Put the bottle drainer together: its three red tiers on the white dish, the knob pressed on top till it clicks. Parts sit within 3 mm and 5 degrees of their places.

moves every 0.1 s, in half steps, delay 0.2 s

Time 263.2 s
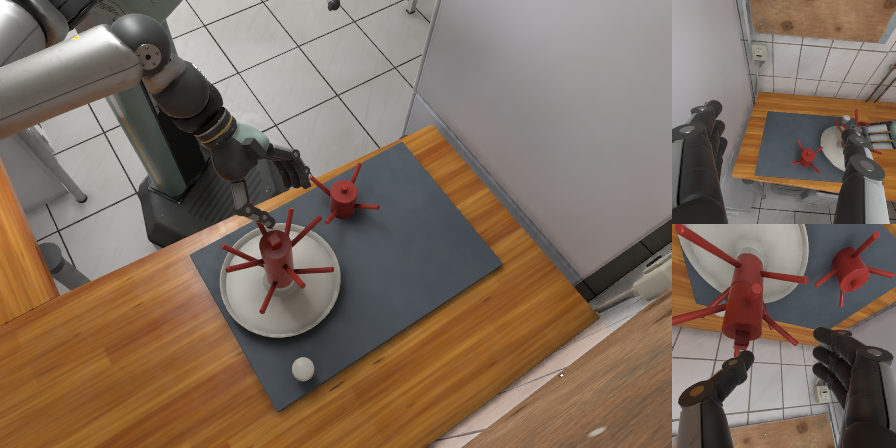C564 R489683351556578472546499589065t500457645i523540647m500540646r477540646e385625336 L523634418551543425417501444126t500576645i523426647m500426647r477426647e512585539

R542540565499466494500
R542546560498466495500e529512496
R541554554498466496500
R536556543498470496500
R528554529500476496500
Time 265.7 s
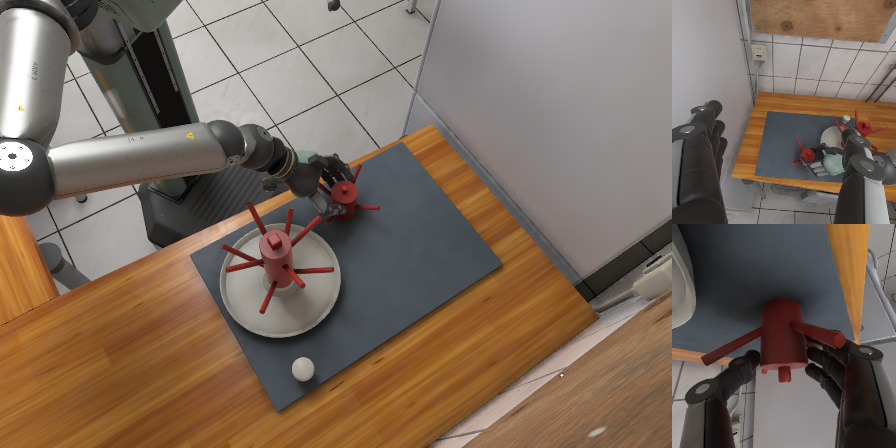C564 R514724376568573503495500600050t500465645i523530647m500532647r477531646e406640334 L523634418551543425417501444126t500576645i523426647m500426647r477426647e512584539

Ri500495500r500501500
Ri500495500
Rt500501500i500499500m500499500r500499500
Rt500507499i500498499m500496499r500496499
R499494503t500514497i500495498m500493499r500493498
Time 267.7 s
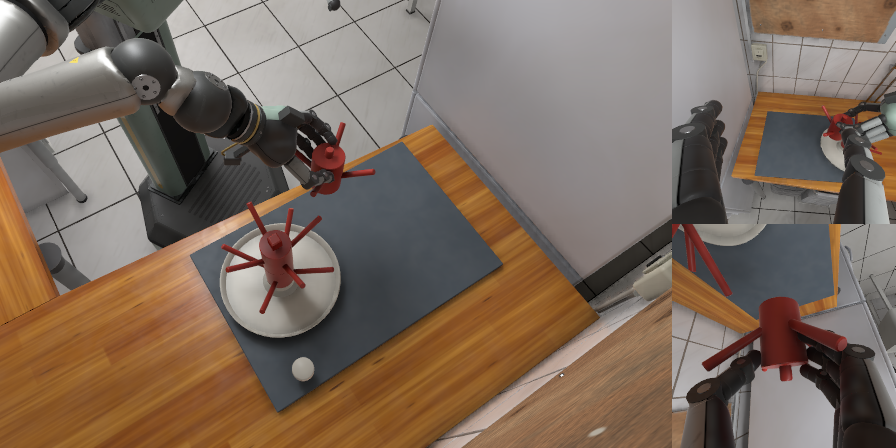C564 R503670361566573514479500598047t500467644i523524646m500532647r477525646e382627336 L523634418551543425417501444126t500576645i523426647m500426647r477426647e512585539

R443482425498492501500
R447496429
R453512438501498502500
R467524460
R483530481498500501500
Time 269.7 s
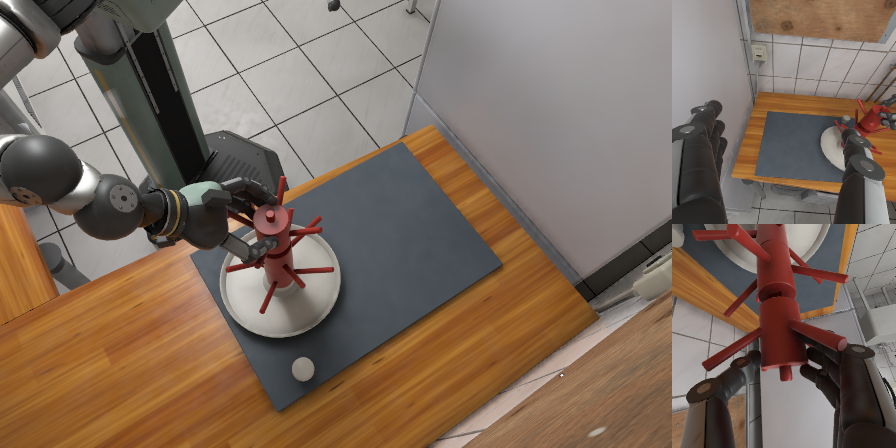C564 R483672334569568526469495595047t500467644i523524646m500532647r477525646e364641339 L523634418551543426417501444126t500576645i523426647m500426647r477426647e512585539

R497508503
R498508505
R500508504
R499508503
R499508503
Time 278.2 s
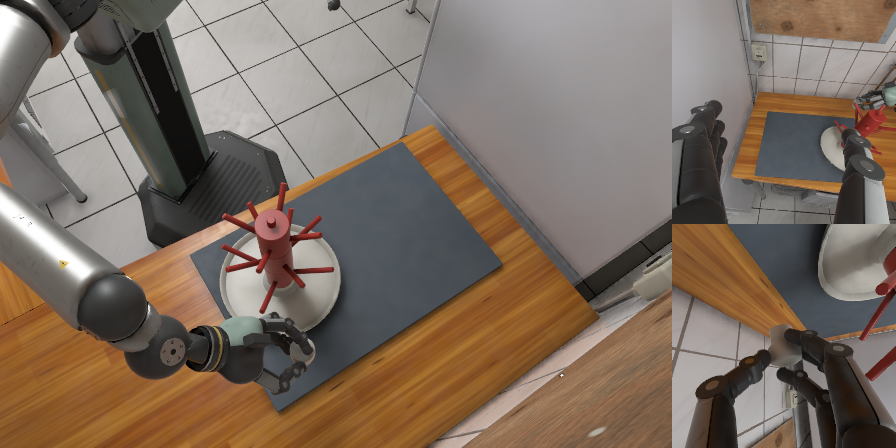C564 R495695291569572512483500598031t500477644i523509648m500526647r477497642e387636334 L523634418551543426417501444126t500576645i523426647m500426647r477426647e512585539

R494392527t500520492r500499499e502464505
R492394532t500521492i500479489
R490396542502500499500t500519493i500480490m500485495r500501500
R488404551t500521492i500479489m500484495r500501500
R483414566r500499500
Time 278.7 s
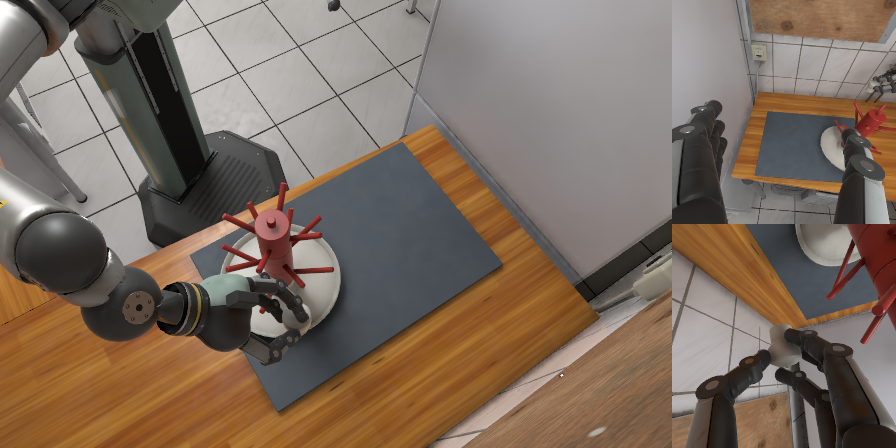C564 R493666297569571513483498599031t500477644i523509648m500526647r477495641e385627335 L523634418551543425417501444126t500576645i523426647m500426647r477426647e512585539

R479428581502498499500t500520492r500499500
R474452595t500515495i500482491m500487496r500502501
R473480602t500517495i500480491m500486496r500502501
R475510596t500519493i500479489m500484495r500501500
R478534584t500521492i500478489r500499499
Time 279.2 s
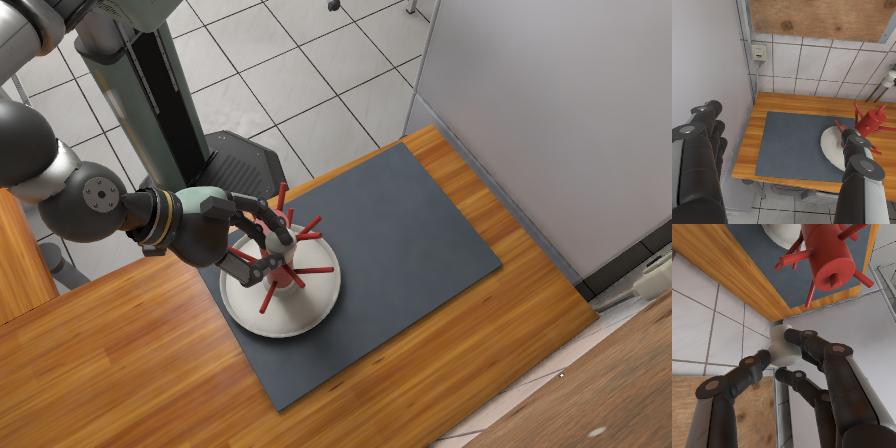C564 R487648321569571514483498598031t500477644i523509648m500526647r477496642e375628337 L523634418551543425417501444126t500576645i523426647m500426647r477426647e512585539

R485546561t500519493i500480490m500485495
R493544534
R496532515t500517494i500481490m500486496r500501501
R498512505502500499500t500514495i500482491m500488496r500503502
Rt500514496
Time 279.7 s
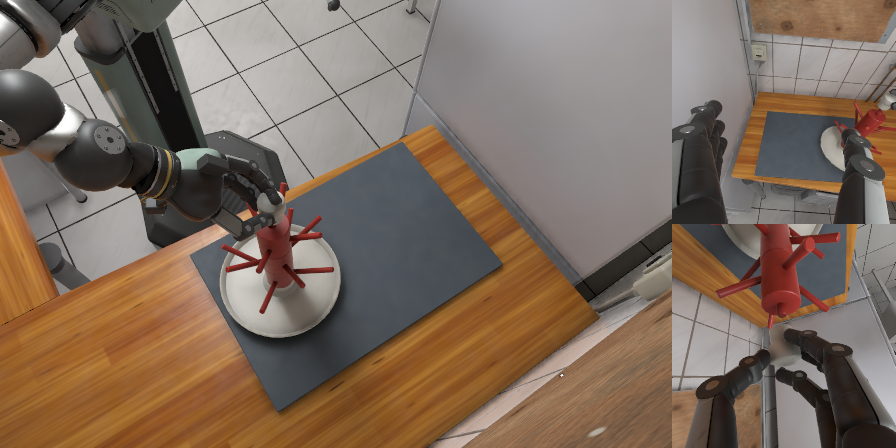C564 R483658334569571514483497598031t500477644i523509648m500526646r477496641e367635338 L523634418551543426417501444126t500576645i523426647m500426647r477426647e512585539

hold
hold
R497498503503500501500
R496500502507500501500
R496504502510500502500
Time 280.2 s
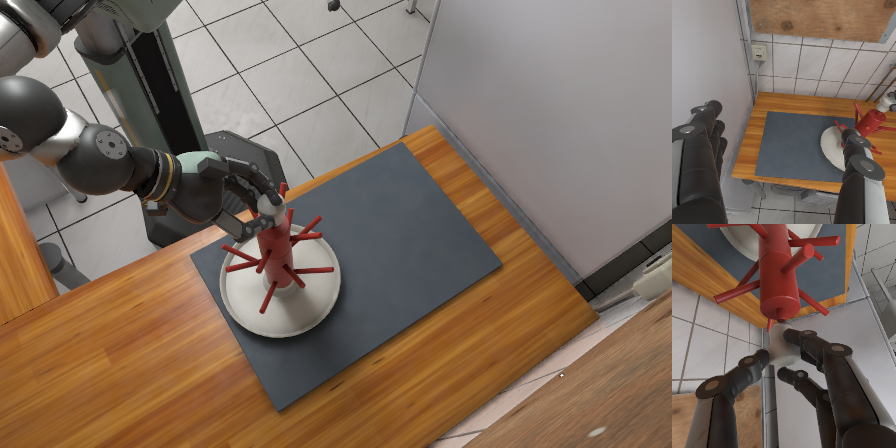C564 R483659334569571515483496598032t500476645i523508648m500525646r477498642e366636339 L523634418551543425417501444126t500576645i523426647m500426647r477426647e512585539

R494504501510500502500
R495504502
R497506503
R500508504
R499508503
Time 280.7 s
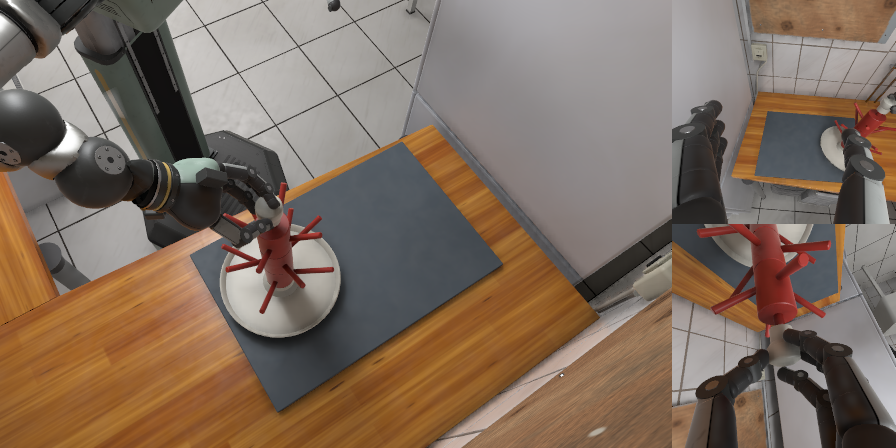C564 R482660334568571520483489598032t500476645i523508648m500525646r477498642e366637339 L523634418551543426417501444126t500576645i523426647m500426647r477426647e512585539

R499508503
R499508503
R499508503
R497508503
R498508505
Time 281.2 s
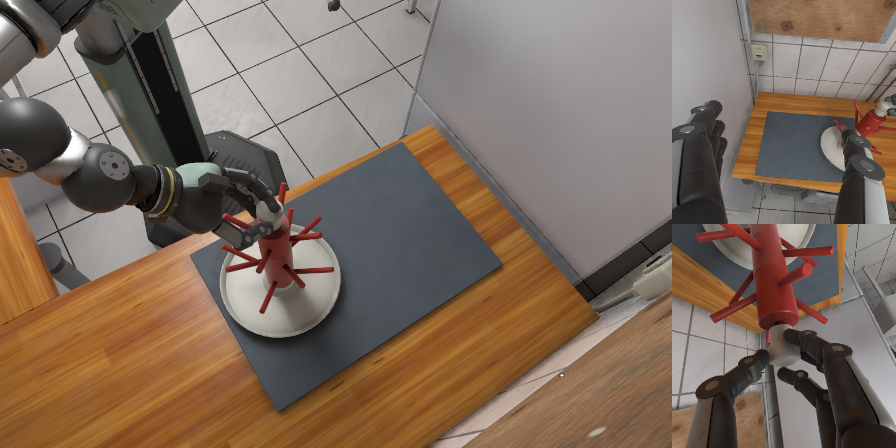C564 R483663334568571520483489598032t500476645i523508648m500525646r477498642e366638339 L523634418551543426417501444126t500576645i523426647m500426647r477426647e512585539

R500508504
R499508503
R499510503t500516495m500489497r500500499
R499514503t500519493i500481490m500488496r500499499
R499518503t500522492i500480489m500486496r500498499
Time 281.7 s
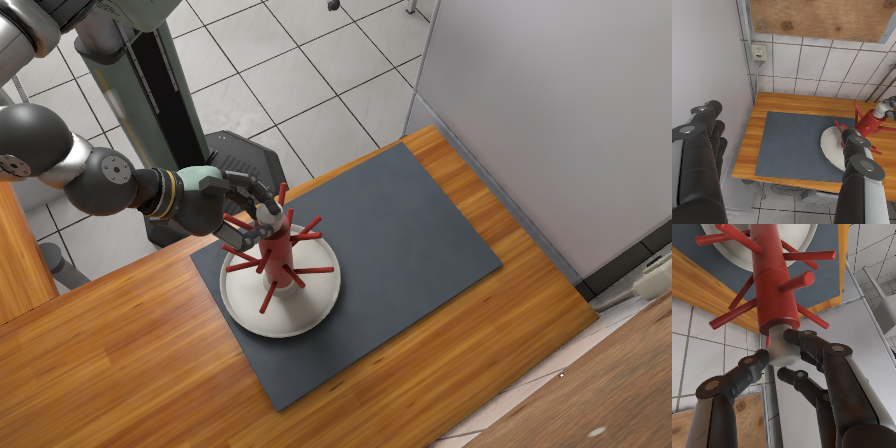C564 R482665334569570519483490598032t500476645i523508648m500525646r477498642e365639339 L523634418551543425417501444126t500576645i523426647m500426647r477426647e512585539

R499522503t500523491i500479489r500497499
R499524503
R499530503t500525489i500483493m500488497
R501534502
R501538502
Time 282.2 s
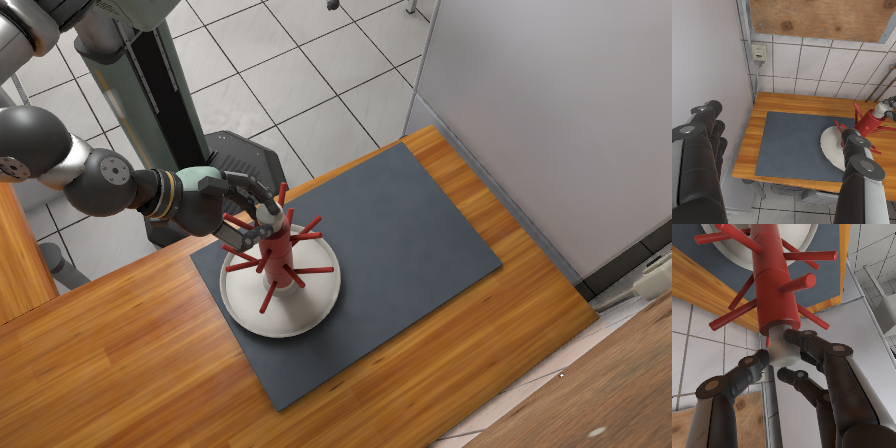C564 R482665334569569519482490598031t500476645i523508647m500525646r477498642e364639339 L523634418551543425417501444126t500576645i523426647m500426647r477426647e512585539

R500500500502500504500
hold
Ri500481491m500485496r500497499
hold
hold
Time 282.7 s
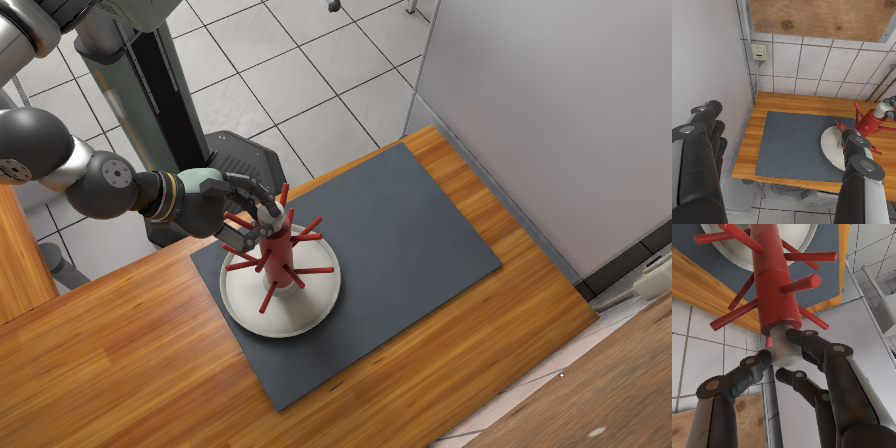C564 R483665333569570520482489598031t500478644i523510648m500527647r477496641e365639339 L524635418551543426417501444126t500576645i523426647m500426647r477426647e512585539

Rt500522491i500479490m500483495
hold
hold
R499496503499502503500t500511496i500489495m500491498
R497494503t500501500i500499500m500500501
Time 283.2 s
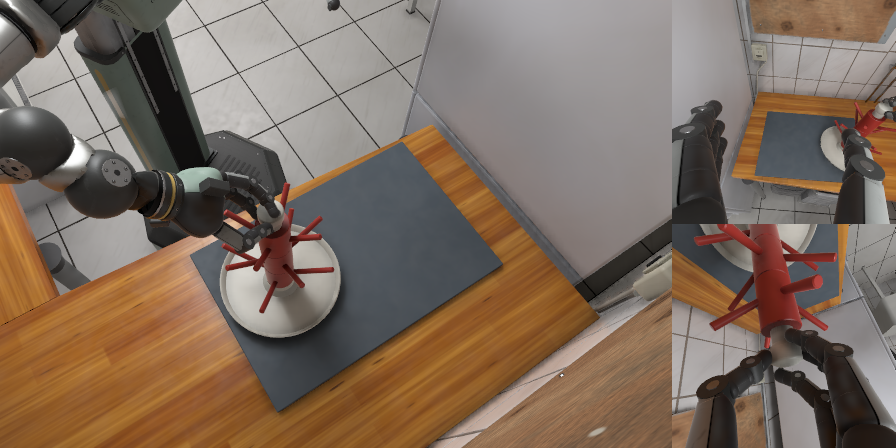C564 R483665334569570520482489598030t500479643i523510649m500527647r477494641e365639339 L523634418551543425417501444126t500576645i523426647m500426647r477426647e512585539

R500494504t500499500i500501500m500501500r500501500
Ri500501500
Rt500499500i500502500m500500499r500502500
Rt500499500m500500499r500502501
Rt500495500i500506499m500504499r500506501
R497494503t500489501i500511498m500508500r500517504
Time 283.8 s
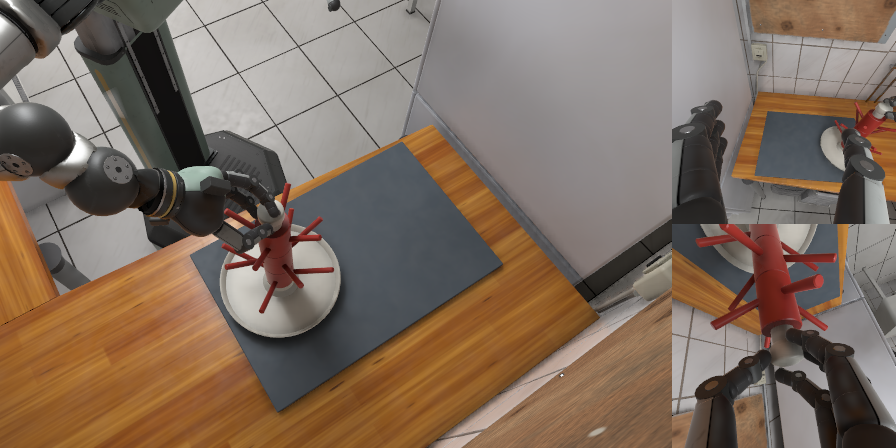C564 R482665334568571519483489598035t500477644i523511649m500529647r477495641e365638339 L523634418551543426417501444126t500576645i523426647m500426647r477426647e512585539

R493482503t500486501i500516497m500510500r500524504
R487468501t500485501i500518499m500511501r500529505
R478452499t500486501i500519500m500512500r500529503
R466442497t500490500r500522501
R458446499t500494500m500505499
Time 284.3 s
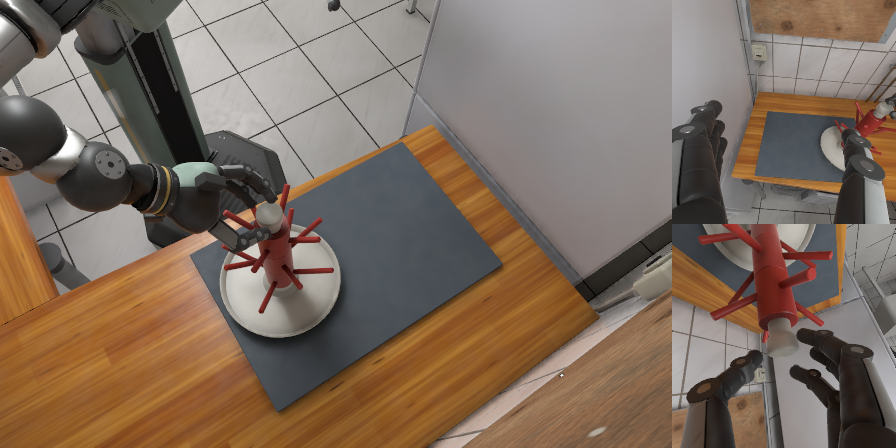C564 R481661334568571519483489598056t500465645i523525646m500538647r477517645e365638339 L523634418551543425417501444126t500576645i523426647m500426647r477426647e512585539

R456458500t500498500m500501500
R463470501t500501500m500498500r500503500
R474482501t500502500m500497500
R487492501t500503500m500497500
R497496503m500497500
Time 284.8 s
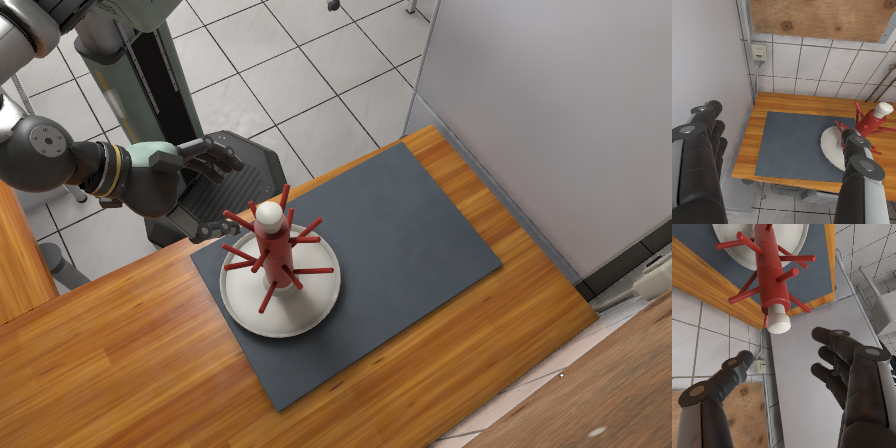C564 R471649332568571519483489598072t500456645i523538647m500546647r477538646e363637340 L523634418551543425417501444126t500576645i523426647m500426647r477426647e512585539

Rm500497500
Rm500497500
R500502504t500499500i500502500r500502500
R511518506496500502500t500499500
R520538506495500504500
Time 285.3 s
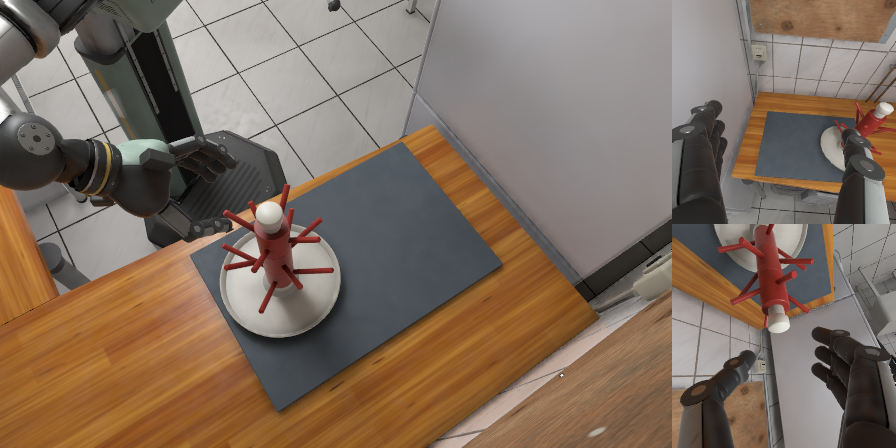C564 R470648332568571519483489598065t500459645i523539647m500541647r477539646e363638340 L523634418551543426417501444126t500576645i523426647m500426647r477426647e512585539

R527550508493500505500
R532558508492500506500
R532560508491500504500
R530560509491500504500t500502500i500498500m500498500r500498500
R526558508492500506500t500505500i500495500m500495500r500495500
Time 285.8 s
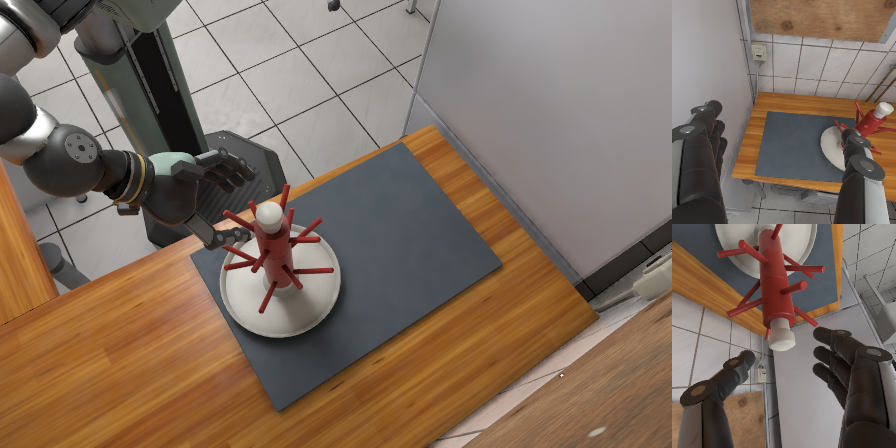C564 R477661333565575515483494598065t500458645i523540647m500541647r477540646e365638339 L523634418551543426417501444126t500576645i523426647m500426647r477426647e512585539

R523554507492500506500
R516544506493500503500t500505500i500495500m500495500r500495500
R507528506t500505500i500495500m500495500r500495500
R502514504t500505500i500495500m500495500r500495500
Rt500505500i500495500m500495500r500495500
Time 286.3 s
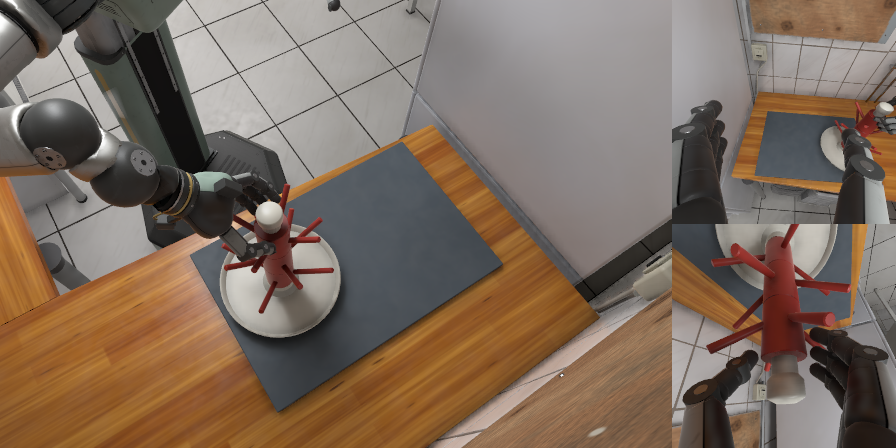C564 R483675334561578510483500599057t500462645i523536647m500536647r477536646e368638338 L523634418551543426417501444126t500576645i523426647m500426647r477426647e512585539

Rt500501500i500495500m500499500r500495500
Ri500494500r500495500
Ri500494500r500499500
Ri500494500r500501500
Ri500494500
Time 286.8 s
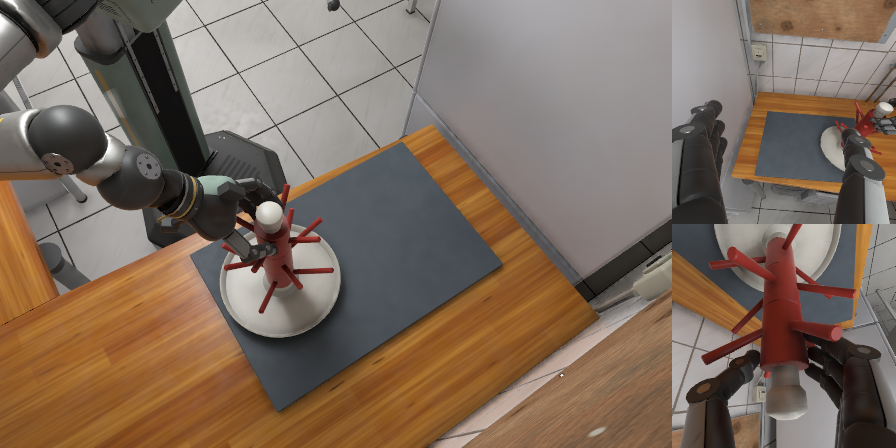C564 R483677334562578510484500599051t500465645i523529647m500534647r477530647e367638338 L523634418551543425417501444126t500576645i523426647m500426647r477426647e512585539

Rt500504499i500498499m500498499r500497499
Rt500510498i500496498m500495499r500495499
Rt500515497i500494498m500493499r500492499
hold
R499498503500496500500i500493498m500493499
R499498503500492500500i500492498r500493499
R499498503500490500500
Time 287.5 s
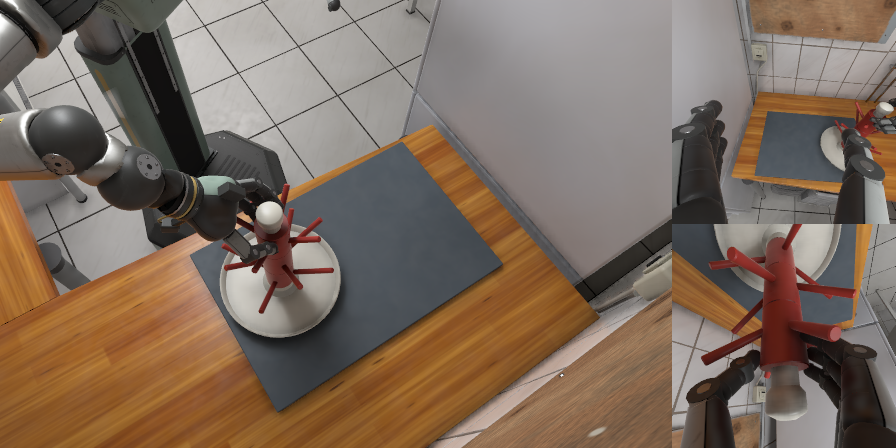C564 R483677334562578510484500599048t500466645i523526647m500532646r477529646e367638338 L523634418551543426417501444126t500576645i523426647m500426647r477426647e512585539

R499496503498490501500
hold
Rt500510498i500495499m500495499r500495499
Rt500503500i500498500m500498500r500498500
Rt500499500i500501500m500501500r500501500
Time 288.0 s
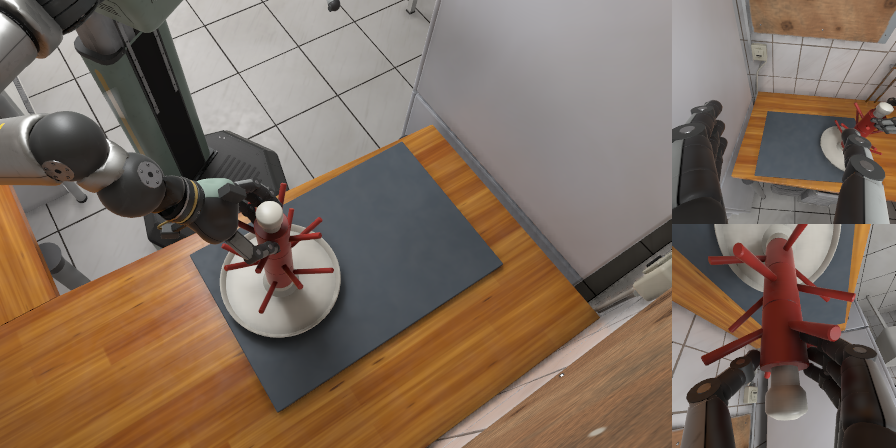C564 R483677334560578514476501597049t500466645i523526647m500532646r477529647e368638338 L523634418551543426417501444126t500576645i523426647m500426647r477426647e512585539

hold
Rt500499500i500501500m500501500r500501500
Ri500501500m500501500r500501500
Rt500497500i500503500m500503500r500503500
Rt500493500i500509500m500507500r500508500
Rt500491500i500513500m500508500r500509500
Rt500494500m500505500
Rt500498500m500502500
hold
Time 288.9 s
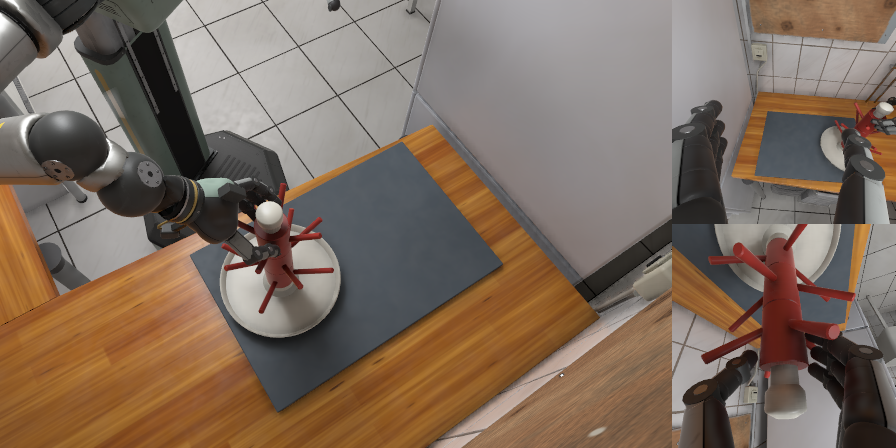C564 R483677334560578514476501597064t500458645i523536647m500540647r477538647e368638338 L523634418551543426417501444126t500576645i523426647m500426647r477426647e512585539

hold
hold
R495482502501500497500
R487464501
R472446497500500496500
R460432494501500493500
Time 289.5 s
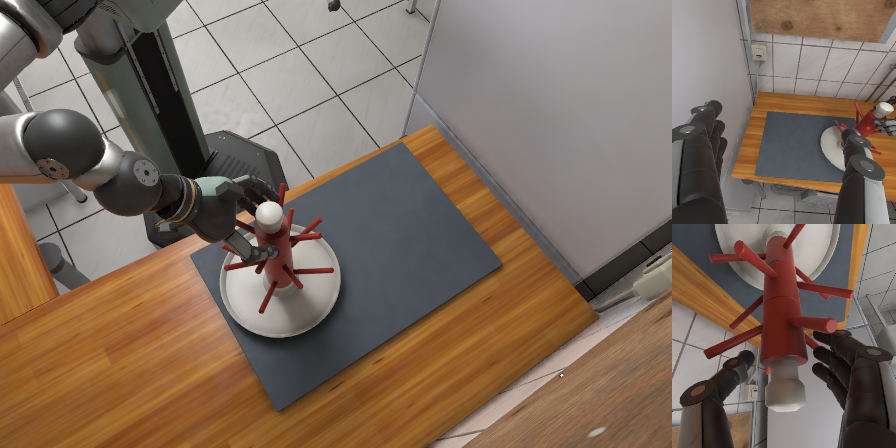C564 R482675334561578515476500597066t500457645i523540647m500541647r477540647e368638338 L523634418551543426417501444126t500576645i523426647m500426647r477426647e512585539

R446430491503500492500
R443438490501500493500
R460460494500500496500
R482480499501500497500
R492488501
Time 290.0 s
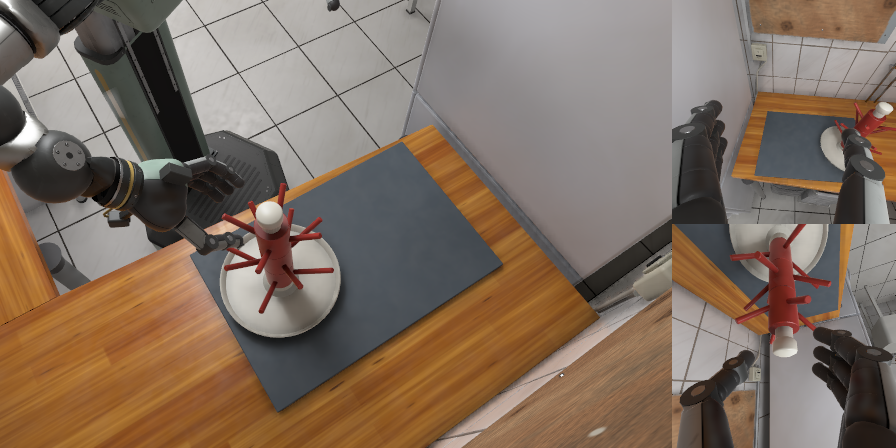C564 R469658331566573515477501597066t500457645i523540647m500541647r477540647e361640341 L523634418551543425417501444126t500576645i523426647m500426647r477426647e512585539

R492488501
R489488500499500498500
R487488501
R487490501
R489490500502500499500
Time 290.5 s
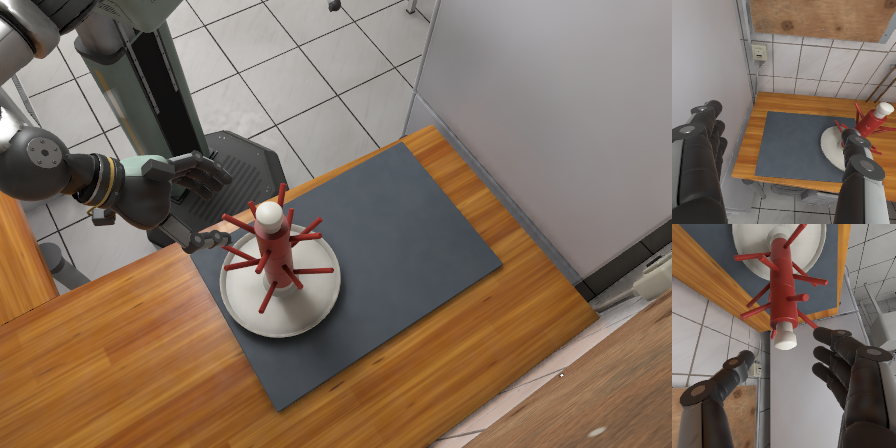C564 R467655330567572515477501597066t500457645i523540647m500541647r477540647e360641341 L524634418551543426417501444126t500576645i523426647m500426647r477426647e512585539

R489488500
R489488500499500498500e495498504
R487486501e495496504
R485486500e493494505
R485486500e493490505
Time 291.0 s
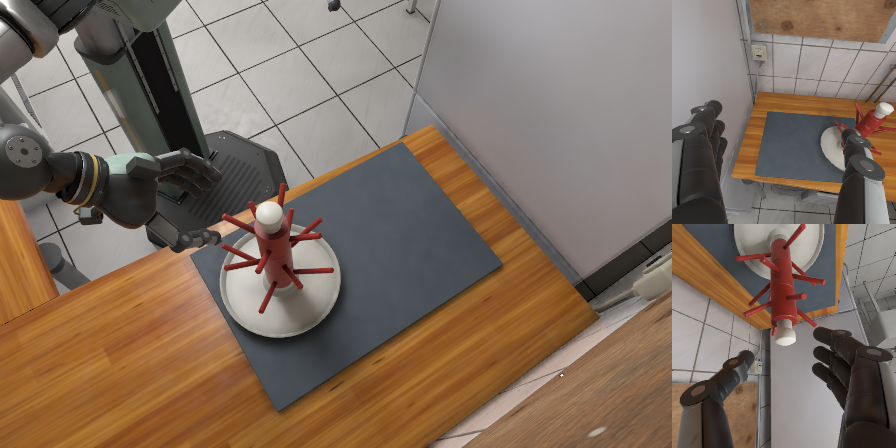C564 R465653329568572516477501597066t500457645i523540647m500541647r477540647e359641342 L524634418551543426417501444126t500576645i523426647m500426647r477426647e512584539

R490488502e490484507 Le501502497
hold
hold
hold
R499498503
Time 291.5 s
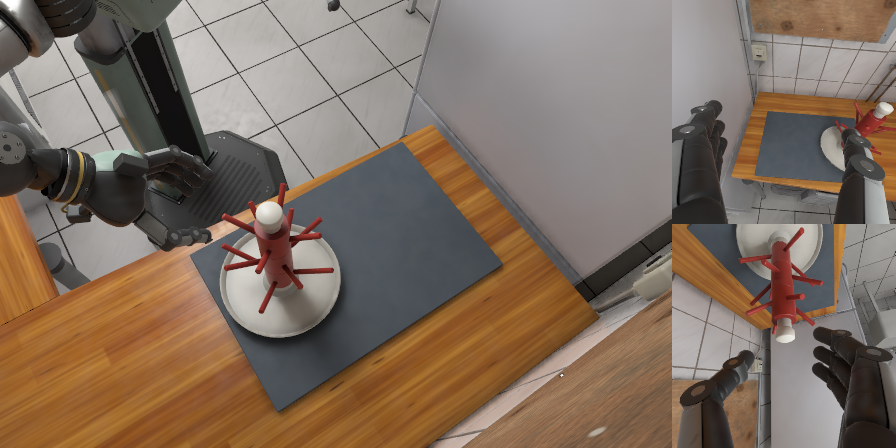C564 R462651329568571516477500597066t500457645i523540647m500541647r477540647e356638343 L523634418551543426417501444126t500576645i523426647m500426647r477426647e512585539

hold
hold
hold
hold
hold
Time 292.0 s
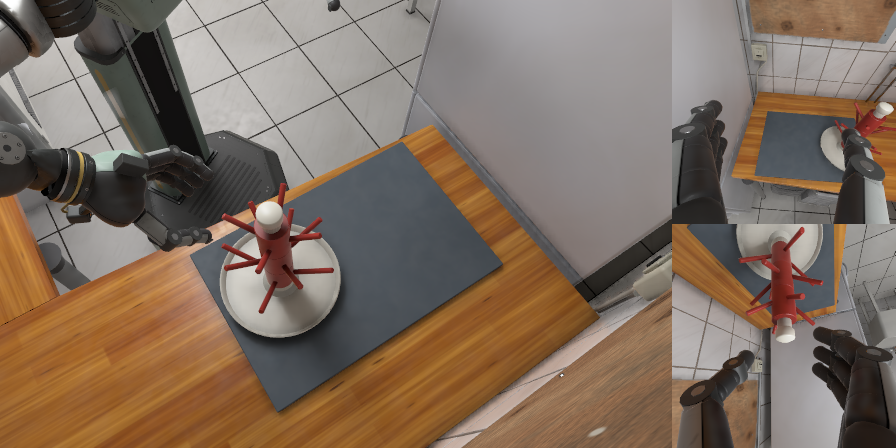C564 R462651329568571516477500597066t500457645i523540647m500541647r477540647e356638343 L523634418551543426417501444126t500576645i523426647m500426647r477426647e512585539

hold
hold
hold
hold
hold
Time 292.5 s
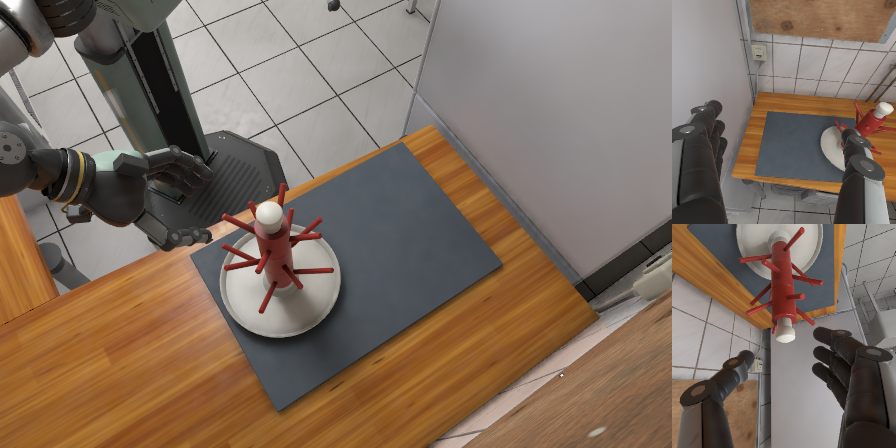C564 R462651329568571516477500597066t500457645i523540647m500541647r477540647e356638343 L523634418551543426417501444126t500576645i523426647m500426647r477426647e512585539

done
